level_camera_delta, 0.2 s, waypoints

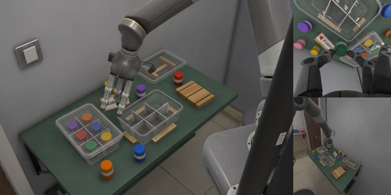R -113 762 885, -24 97 3, -22 -2 -98, 37, tips 0 -35 176, 30 117 163, 0 25 178, -30 113 166. Base. Camera 930, -1 67 74, 100 2 0

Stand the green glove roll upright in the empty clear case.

R531508475499487500496t500501500i500501499m500497500r500506495 B500500500
